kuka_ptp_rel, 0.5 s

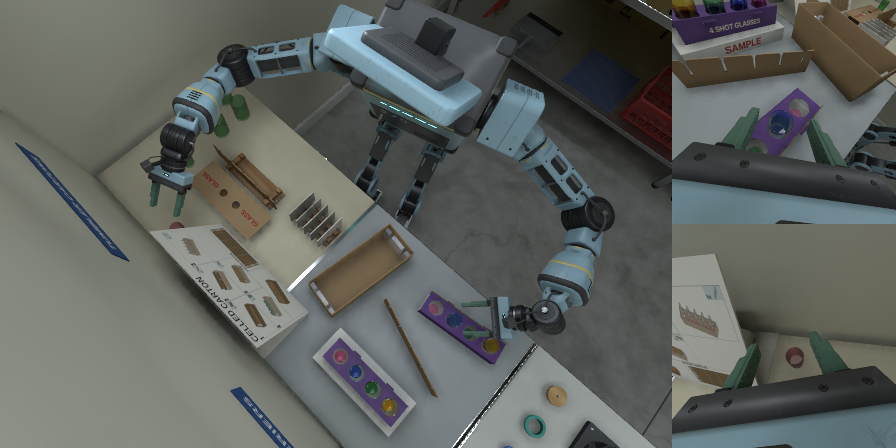R joints 91 64 -56 77 -108 46 6, 692 -501 1007, 79 7 -61, 9 -100 0, 68. L joints 62 70 -36 83 -57 65 -71, 539 413 923, 36 -72 -60, -90 -44 -1, 68. Torso joints 417. Base. Camera 801 128 2054, -28 -15 -95, -49 87 0

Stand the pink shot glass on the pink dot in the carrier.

R: PTP_REL {A1 -6.78, A2 -2.26, A3 -3.78, A4 -4.68, A5 -1.11, A6 -11.23, A7 -0.61}
L: PTP_REL {A1 -0.08, A2 -0.01, A3 -0.01, A4 -0.04, A5 0.03, A6 -0.02, A7 -0.08}
